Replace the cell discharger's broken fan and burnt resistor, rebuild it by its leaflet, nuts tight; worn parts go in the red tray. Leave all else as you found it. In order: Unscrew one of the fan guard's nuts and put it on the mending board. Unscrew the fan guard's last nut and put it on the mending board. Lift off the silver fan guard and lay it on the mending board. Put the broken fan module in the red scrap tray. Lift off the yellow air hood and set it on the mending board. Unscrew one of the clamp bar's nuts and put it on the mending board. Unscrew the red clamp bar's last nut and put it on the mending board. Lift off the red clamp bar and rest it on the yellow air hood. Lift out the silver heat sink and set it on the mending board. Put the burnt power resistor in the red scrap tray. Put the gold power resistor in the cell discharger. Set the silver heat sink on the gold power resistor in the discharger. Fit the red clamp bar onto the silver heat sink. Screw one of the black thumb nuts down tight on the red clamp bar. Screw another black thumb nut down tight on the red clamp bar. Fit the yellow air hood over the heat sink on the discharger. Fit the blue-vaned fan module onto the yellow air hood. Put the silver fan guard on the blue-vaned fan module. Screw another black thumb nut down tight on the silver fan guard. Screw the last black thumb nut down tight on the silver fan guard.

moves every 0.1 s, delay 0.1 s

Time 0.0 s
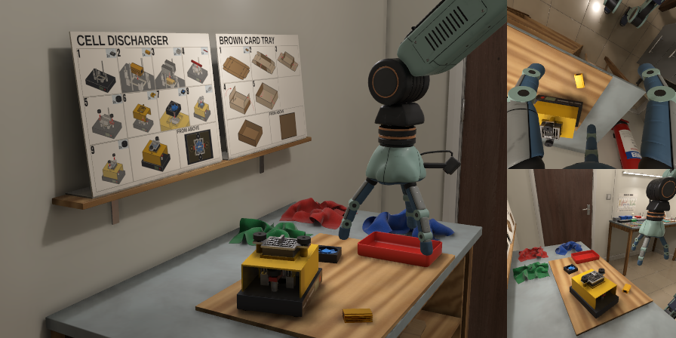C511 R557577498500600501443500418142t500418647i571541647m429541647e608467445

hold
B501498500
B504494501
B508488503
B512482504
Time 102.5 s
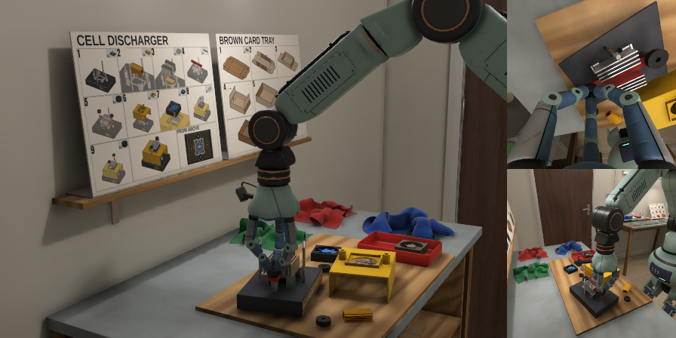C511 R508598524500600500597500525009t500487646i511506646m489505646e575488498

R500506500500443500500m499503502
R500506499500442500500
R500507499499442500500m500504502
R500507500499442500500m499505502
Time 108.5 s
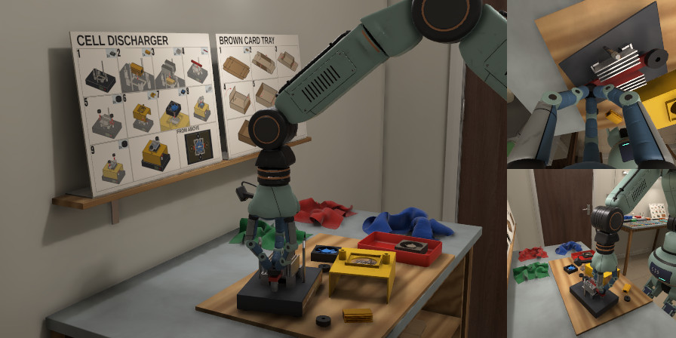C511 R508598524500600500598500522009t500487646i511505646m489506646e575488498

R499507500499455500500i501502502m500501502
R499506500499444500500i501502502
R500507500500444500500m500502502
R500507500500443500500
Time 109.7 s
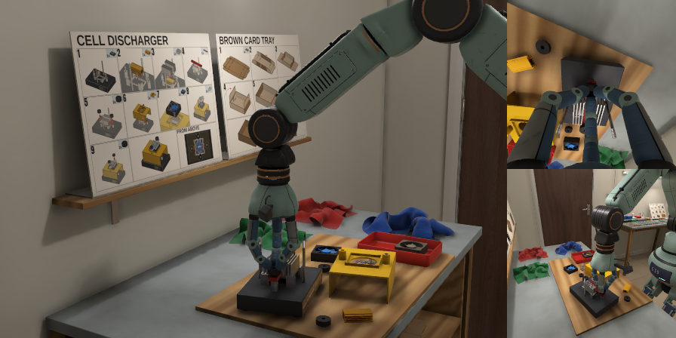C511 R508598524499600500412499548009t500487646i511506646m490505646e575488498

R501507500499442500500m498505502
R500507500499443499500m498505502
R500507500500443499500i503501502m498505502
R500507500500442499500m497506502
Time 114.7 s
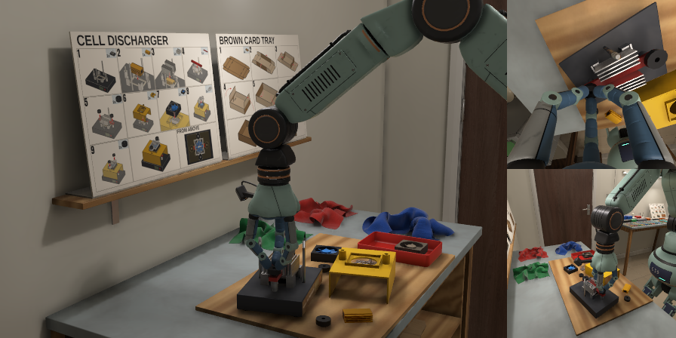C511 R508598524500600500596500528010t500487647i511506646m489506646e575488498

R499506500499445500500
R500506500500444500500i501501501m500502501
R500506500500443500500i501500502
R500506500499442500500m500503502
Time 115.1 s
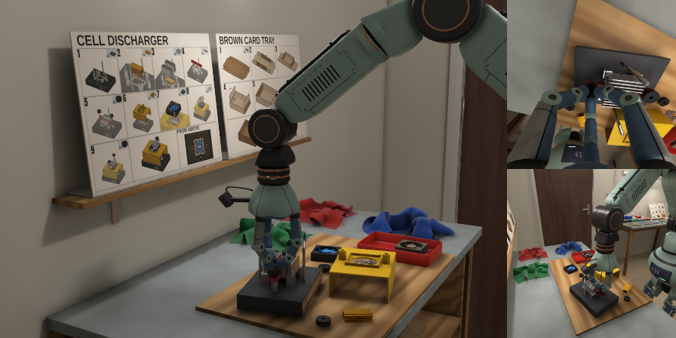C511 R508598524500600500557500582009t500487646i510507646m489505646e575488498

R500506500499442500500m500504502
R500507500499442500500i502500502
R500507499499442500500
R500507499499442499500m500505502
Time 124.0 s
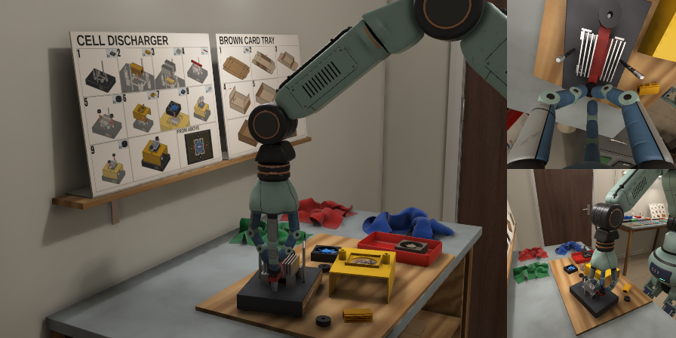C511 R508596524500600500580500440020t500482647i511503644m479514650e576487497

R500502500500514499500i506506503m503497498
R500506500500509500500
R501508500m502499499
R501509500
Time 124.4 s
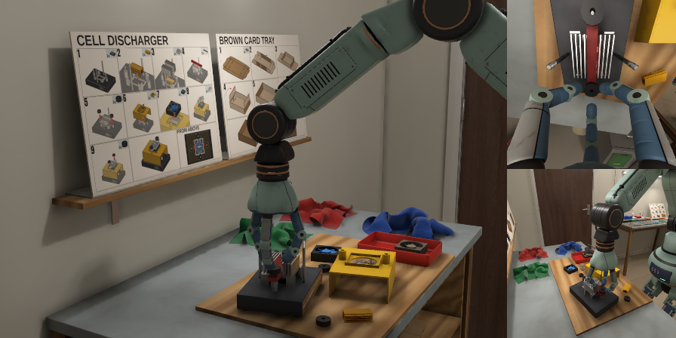C511 R508597524500600500568500426033t500475647i520511647m478513647e576487498

R500508500t500505500i495498500m505497500
R499506500m504497500
Rt500505500m504497500
R500501500t500501499m501499499
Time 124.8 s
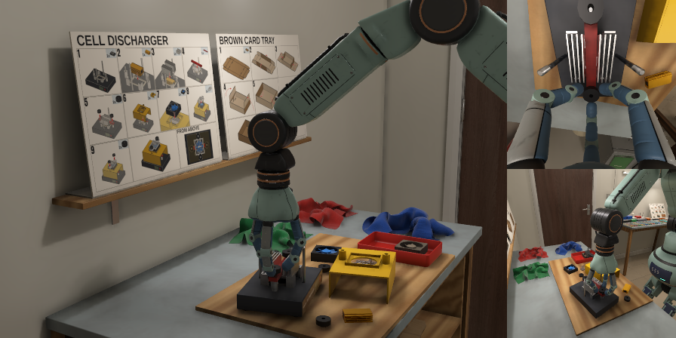C511 R508600524500600500567500426025t500479647i517510647m482511647e575489498

R500501500t500504498i494496497m505497497
Rt500507497i490494495m510495496
R500500500t500509497i489493494m511494495
R500498500
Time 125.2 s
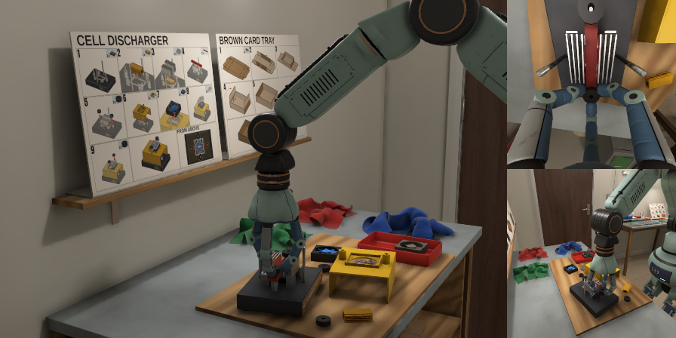C511 R508600524500600500567500426021t500481646i516509646m483509646e575489498

R500496500t500507497i489495495
hold
hold
hold
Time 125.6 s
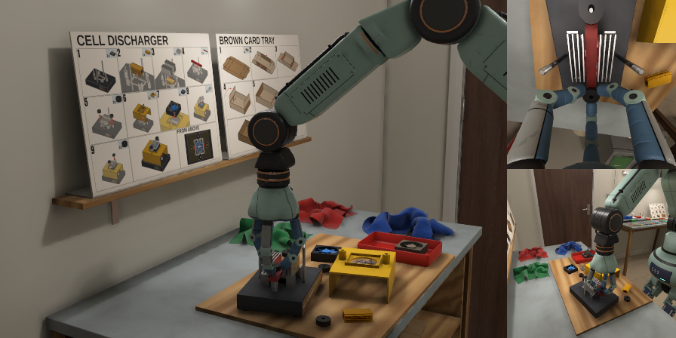C511 R508599524500600500567500426021t500482646i515509646m483509646e575488498

R500494500
R500488500
R502482498500501500500
R504482496500504500500
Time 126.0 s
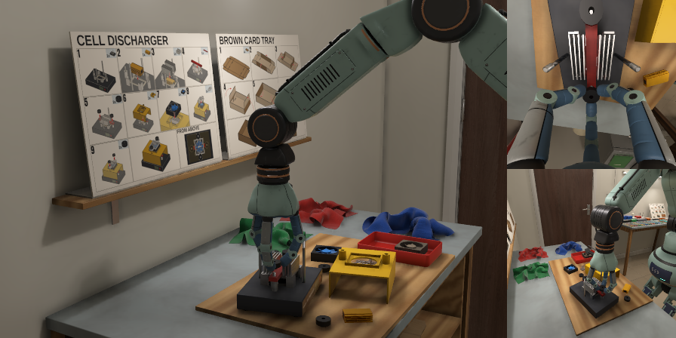C511 R508597524500600500567500426021t500482646i515509646m483509646e576487498

R510491490500517500500
R516504485500531499500
R522511479500540499500t500508497m511494495
R526515475500545499500t500509496i488494494m513493494
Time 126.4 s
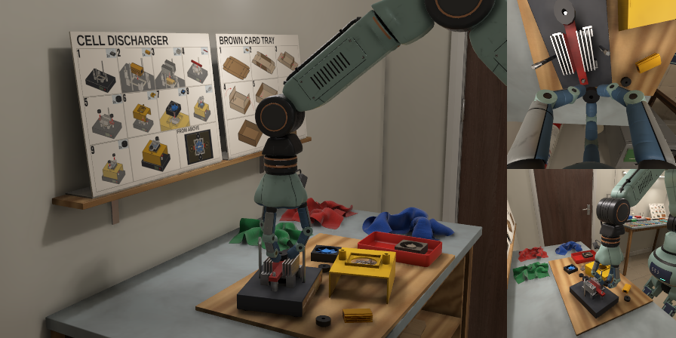C511 R512593520500600500548500412021t500482646i515509646m483509646e580483495

R527516474500547500500t500510495i486493493m515492492
R527516474500548499500t500511495i485492492
R527515474500548499500
R527516475500547499500m515491492
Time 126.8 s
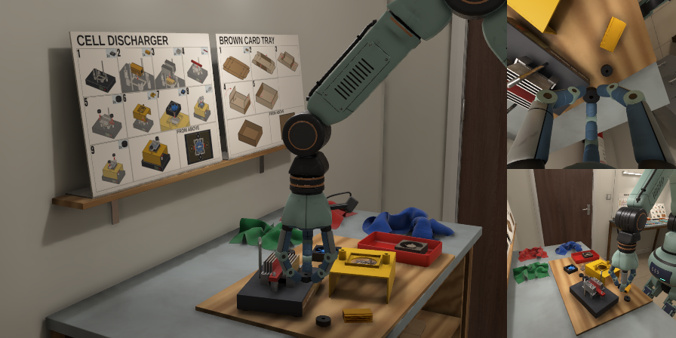C511 R524601508500600500472500404020t500482646i515509646m483509646e585477490

R527516475500547500500
R526516476500547500500
R525515477500545499500
R522515479500540499500
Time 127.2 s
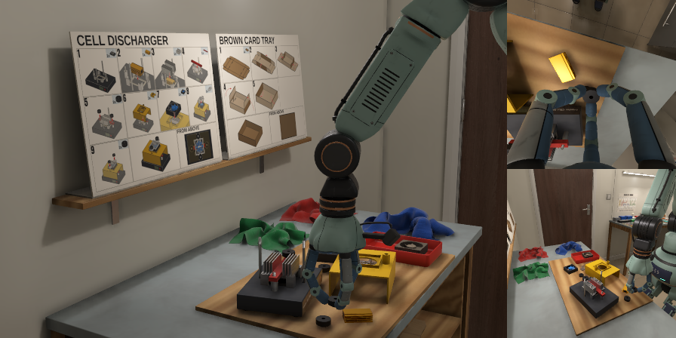C511 R536608497500600500416500445020t500482646i515509646m483509646e587475487

R514517486500526500500
R507519494500511500500
R502516498t500508496i488494494m513493493
R500510500t500505498i493497497m508496496
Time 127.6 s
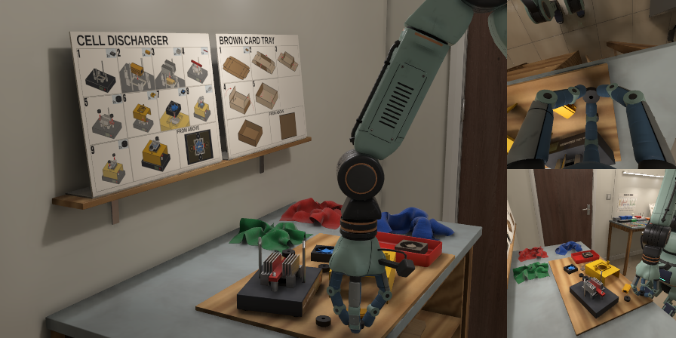C511 R541615492500600500403500474020t500482646i515509646m483509646e584477486

Rt500502499i498499499m503499499
R500500500t500499500i501500500m499500500
Rt500497500i502501500m498501500
Rt500497500i503501500m497501500
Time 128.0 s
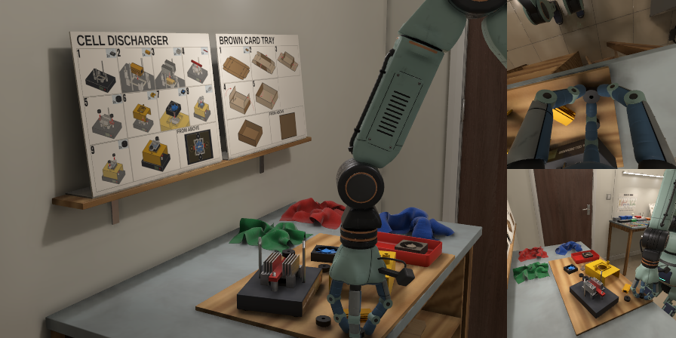C511 R541617492500600500403500474023t500481646i517510646m482510646e583478486

hold
Rt500498500i502501500m499501500
R500498500t500498500i502501500m499501500
R500491501i502501500
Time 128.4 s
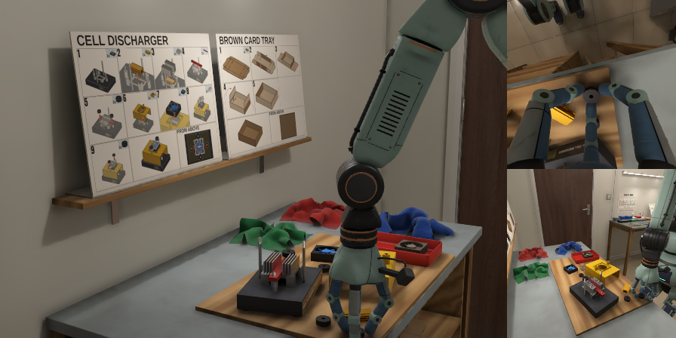C511 R541617492500600500403500474028t500478646i519511646m480511646e583478486

R498483504500503500500t500505501i495498501m505498501
R494475513500516500500t500502501i499500500m501500500
R490472522500531500500t500504498i493496497m507496497
R487472529500542500500t500505500i495497500m505497500
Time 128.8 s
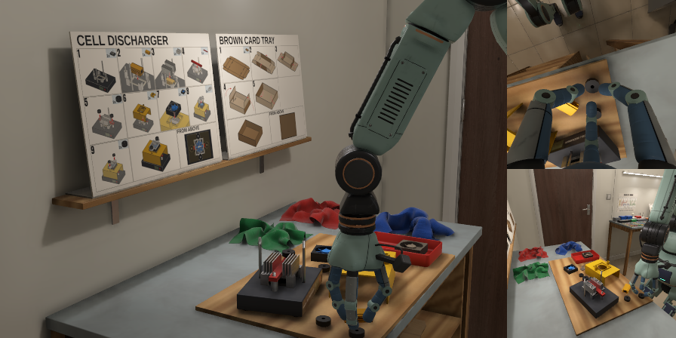C511 R539608496500600500400500490025t500480647i517510647m482511647e589474487

R484473534500547500500i497498501m503498501
R483474536500548499500t500502501i498499501m502499501
R483474536500548499500
R484475535501548500500t500506497i492495496m508496496
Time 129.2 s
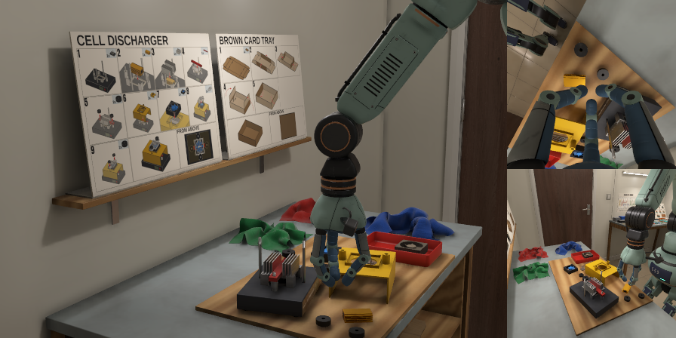C511 R533597510500600499418501557016t500484647i513508647m486508647e592473491

R484475537501550500500t500503500i498499500m503499500
R484477537501549500500t500504499i496497498m504497498
R482479538501549500500t500506497i492495495m508495495
R482488539500549499500t500501500i498499500m501499500
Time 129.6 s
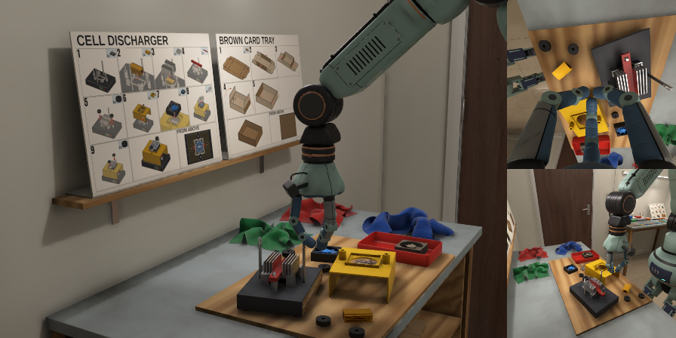C511 R527587525500600500469500595007t500488646i510506645m490506645e591474494

R482499539500548499500t500504499i495497498m505497498
R482510538501547500500t500503499
R484517535501545500500t500497502i504503503m496503503
R488517526501535500500i505503503
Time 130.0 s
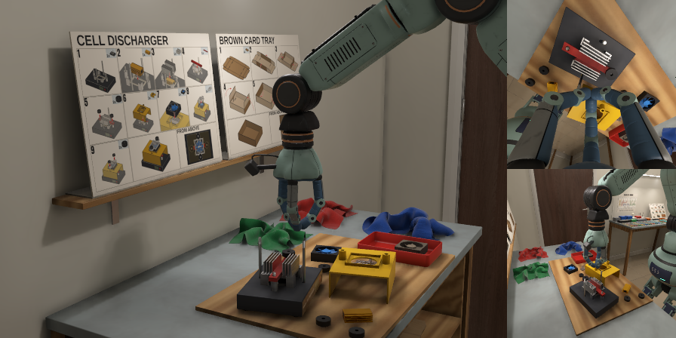C511 R519585541501600499540501592000t500491645i506503644m493503644e585482502

R493513517501523500500
R497506507501511501500m498501501
R499502502
hold
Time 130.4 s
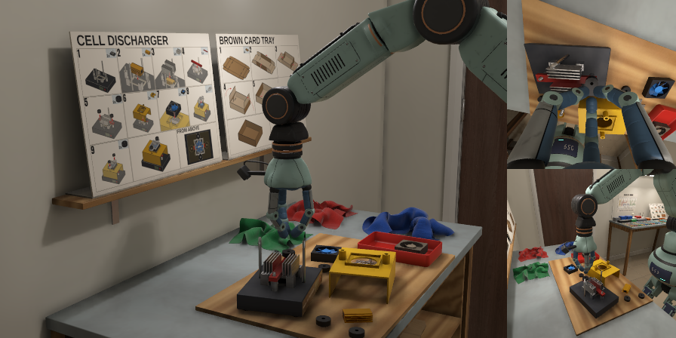C511 R516591550500600499571500571009t500487647i511506647m489506647e580488508

hold
R500507500
R501514500
R501517500
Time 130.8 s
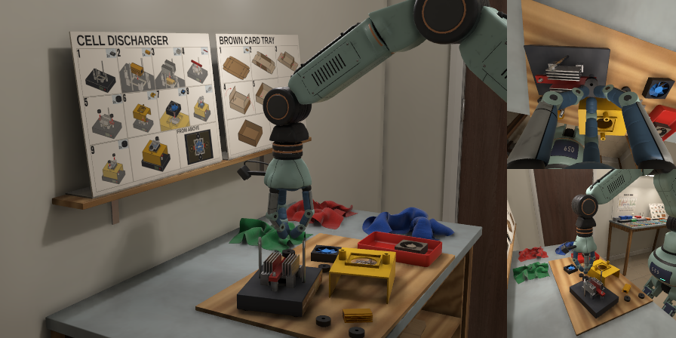C511 R516593550500600500571500571009t500487647i511506647m489506647e580489508

R501516500
R500514500
R500511500
R500508499
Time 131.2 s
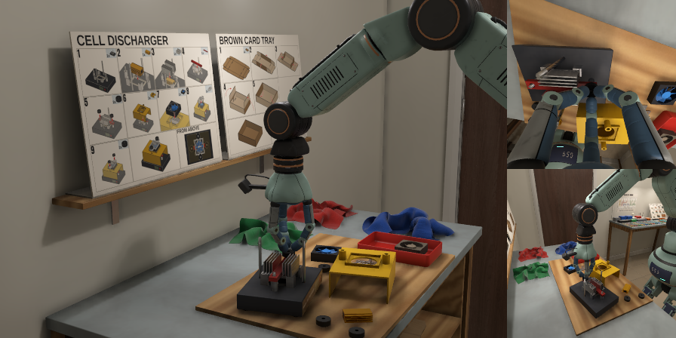C511 R516598550500600500571500571009t500487647i511506646m489506646e578491509

hold
Ri501501501
Rm500501501
R500508499499496499500i501502501
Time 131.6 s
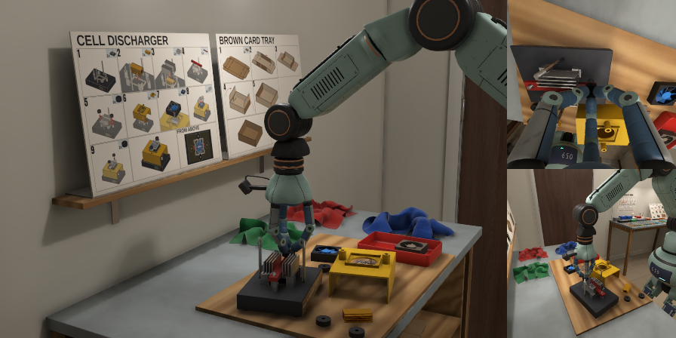C511 R516599550500600500571500571009t500487647i511506646m489506646e578491509

R500509499499477500500
R500510499499455500500
R500510500499445500500
R499510499499443500500i501501502m500503502
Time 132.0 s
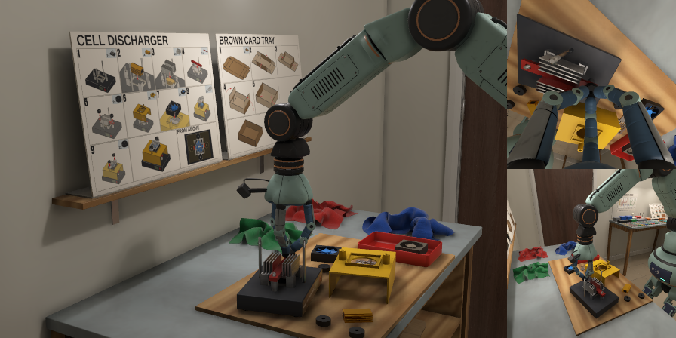C511 R516599550500600500534500594009t500487647i511506646m489505646e578491509

R500509499499442500500
R500508499499442500500i502502502
R500507499499442500500i502502502m499504502
R500507499499441499500
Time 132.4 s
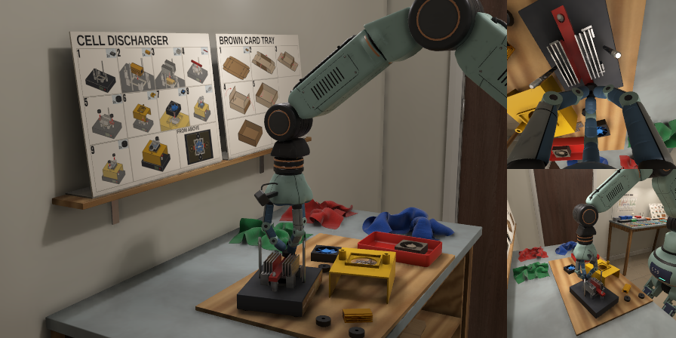C511 R516599550499600500451499587009t500487647i511506646m489505646e578491509

R500507499499442499500
R500507500499443500500i502502503m499505503
R501507500499443500500
R501507500500443499500m499506503
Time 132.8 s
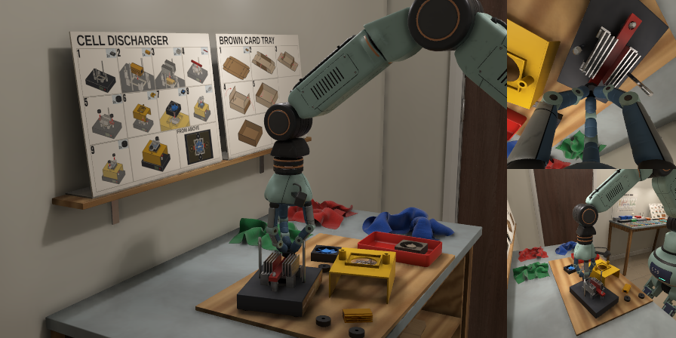C511 R516598550499600500401499511008t500487647i511507647m490505646e578491509

R500507500500442499500i503502502m498506502
R500508500500443500500i503501502
R500508500500442500500
R500507500500441499500m497506502
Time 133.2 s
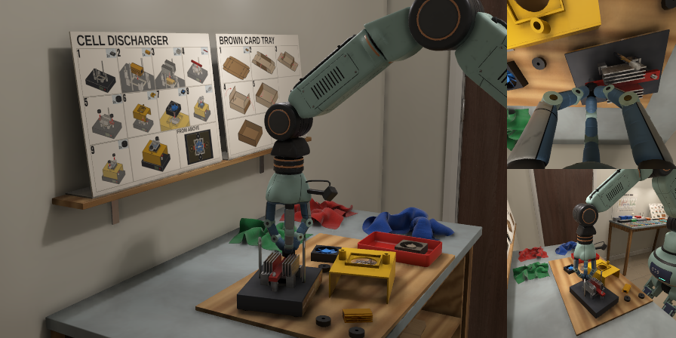C511 R516598550499600500427499431009t500487647i511507647m490506647e578491509

R500507500500443499500m497506502
R500507500500443500500
R500507500500443500500m497506502
R500507500500442500500i504500502
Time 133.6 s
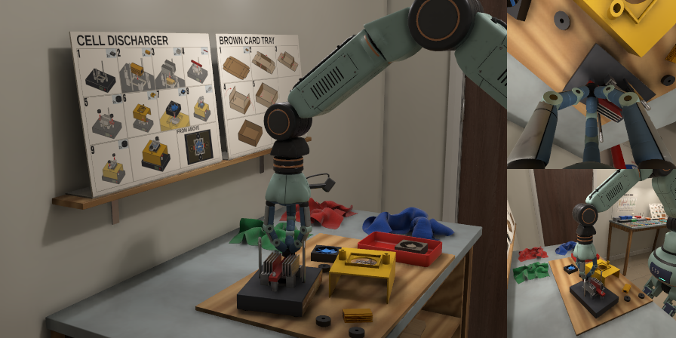C511 R516598550500600500503500400009t500487647i510508647m489507647e578491509

R500507500500442500500m497505502
R500507500500445500500
R500502500500465500500i505499502m497505502
R500498500500491500500
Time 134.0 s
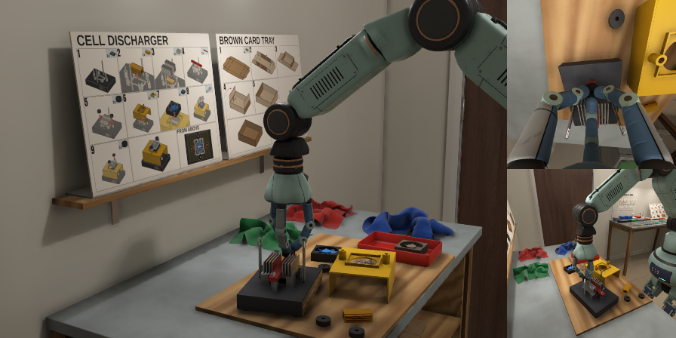C511 R516598550500600500568500427010t500487647i510507647m489508647e578491509

R500498500500522500500m497504502
R500499500500546500500i501500500m499500500
R500499500500557500500i498500499m501496499
R500499500500560500500i497500498m502496498
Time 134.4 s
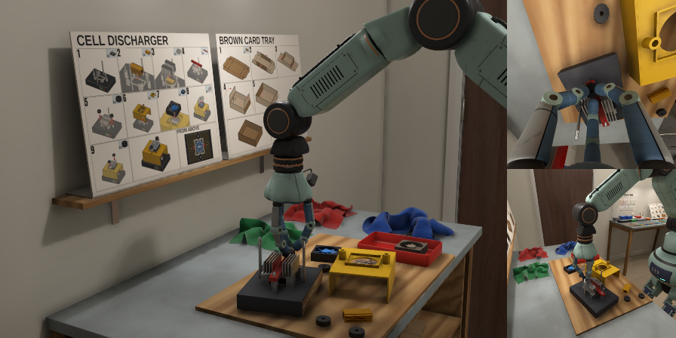C511 R516598550500600500519500402014t500487647i514506648m487510648e578490509

R500500500500559499500m502497499
R500500500500559499500
R500500500500559499500
R500500500500559500500
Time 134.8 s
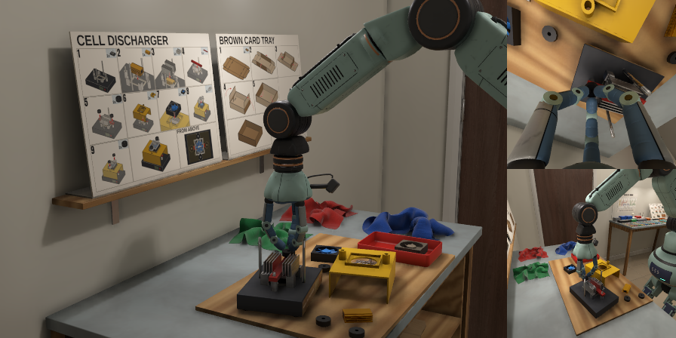C511 R516597550500600500446500416010t500487647i511506646m489507647e578490509

R500501500501559500500
R500500500500559499500
R500500500500558499500
R500500500500558500500
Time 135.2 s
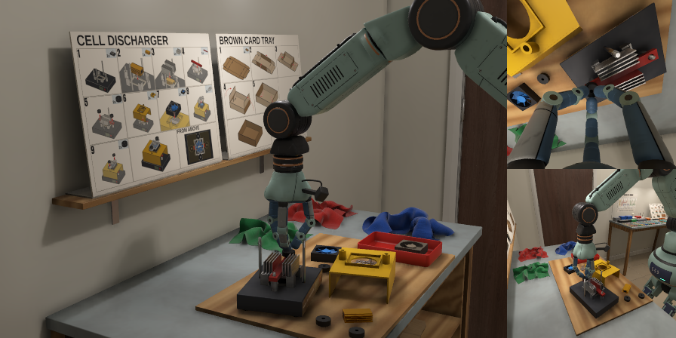C511 R516597550500600500401500490010t500487647i511506646m489507647e578490509

R500500500500559500500
R500500500500560500500
R500501500500558499500
R500500500500559499500
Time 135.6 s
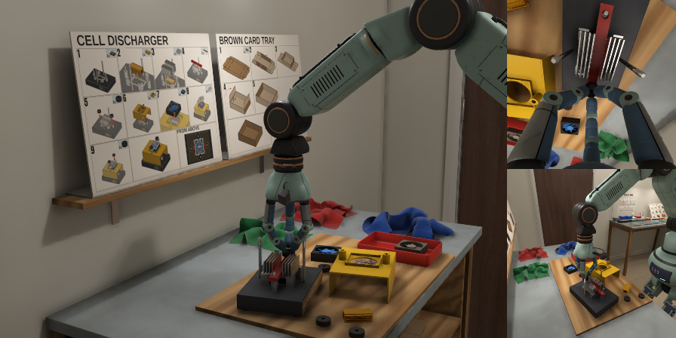C511 R516597550500600500428500570010t500487647i511506646m489507647e579490509

R500500500501559500500
R500500500501560500500
R500500500500559500500
R500500500500559500500
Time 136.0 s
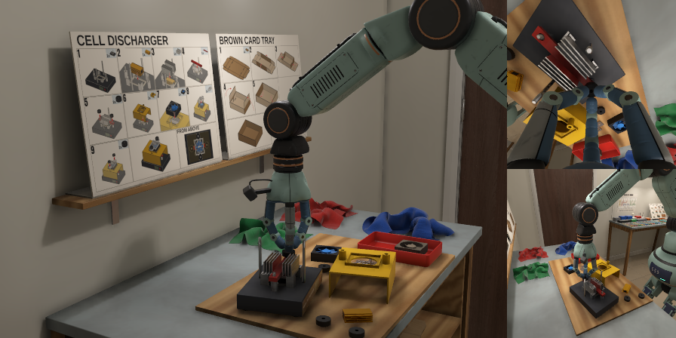C511 R516597550500600500509500600010t500487647i511506646m489507647e578490509

R500500500500558499500
R500500500500559499500
R500500500500560500500
R500500500501559500500
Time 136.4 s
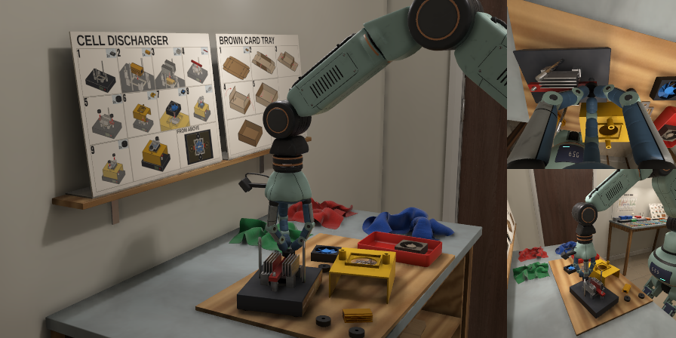C511 R516597550500600499588500548010t500487647i511506646m489507647e578490509

R500500500501560499500
R500501500500554499500
R500505500500535500500
R500509500
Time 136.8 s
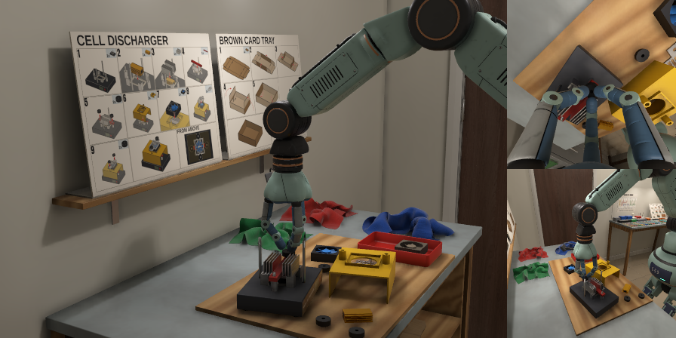C511 R516598550500600500598500480010t500487647i511506646m489507647e578491509

R500507500
R500507500
Rm499500501
Ri499501501
R500507500500496500500
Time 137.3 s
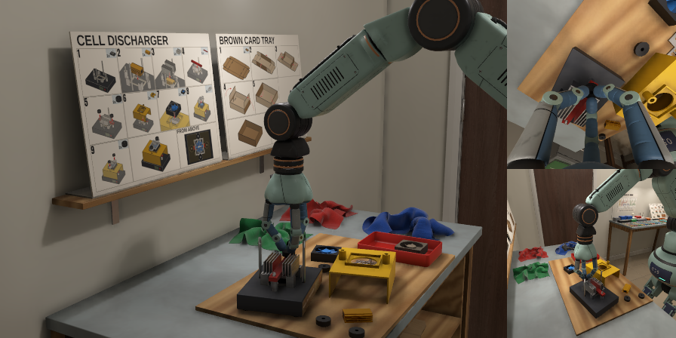C511 R516598549500600500597500475010t500487647i512506646m489507646e578491509

R500507500500475500500
R499507500500453500500i499502501m499500501
R499507500500442500500
R500507500499441500500i501501502
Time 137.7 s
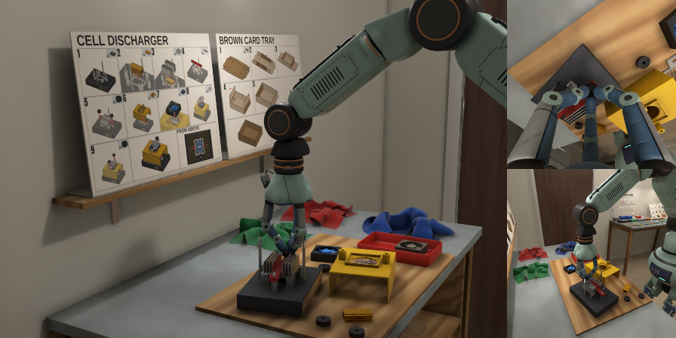C511 R516598550500600500600500509009t500487647i510507646m489505646e578491509

R500507500499441500500m500502502
R500507500499440500500i502500502
R500507500499439500500m500504502
R500507500499440500500i503500502
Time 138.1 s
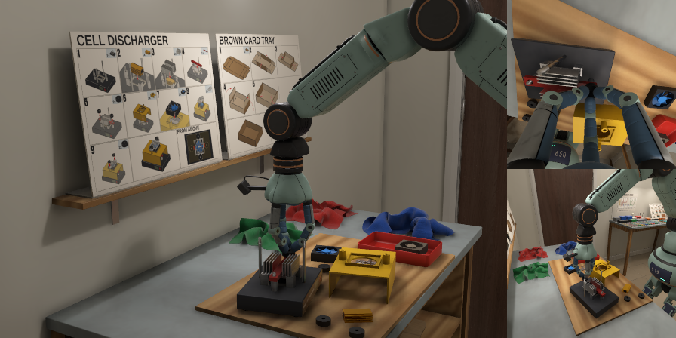C511 R516598550500600500547500588008t500487647i510507646m489504646e578491509

R500507499499440500500
R500507499499440500500i503501502m500505502
R500507499499439500500m499506502
R500507500499440500500i504501502
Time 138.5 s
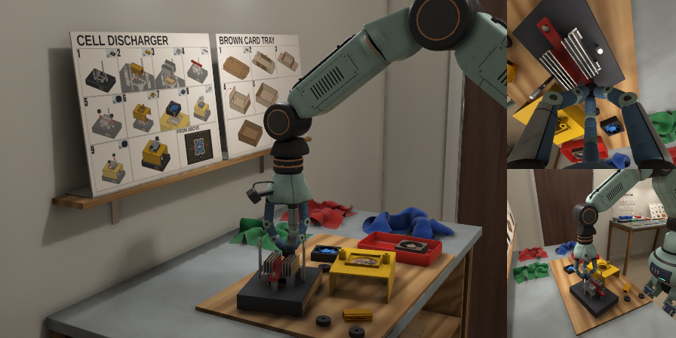C511 R516598550500600500463500593008t500487647i510507646m489504646e578491509

R500507500499439500500
R500507500499440500500m499507502
R500507500500439500500
R500507500500439499500m499508502
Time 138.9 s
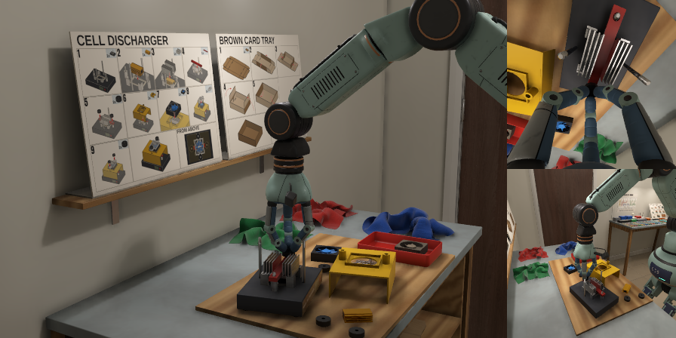C511 R516598550499600500408499540008t500487647i510507646m489504646e578491509

R500507499500440499500i504501502
R501507500499440499500m497507502
R501507500500439499500
R500507500500440500500
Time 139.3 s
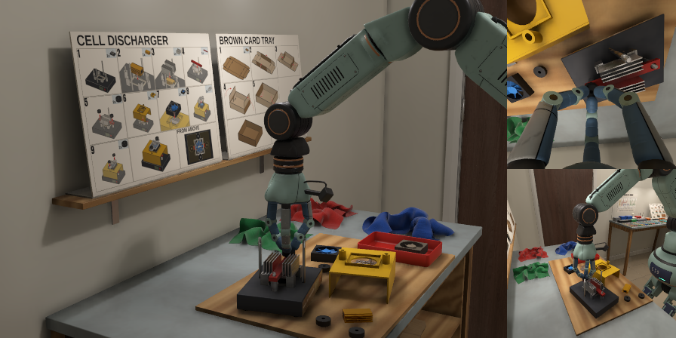C511 R516598550499600500411499454009t500487647i511507646m490507646e578491509

R500507500500441500500i504499502m496505502
R500507500500440500500
R500507500500439500500i505499502
R500507500500439500500m496504502
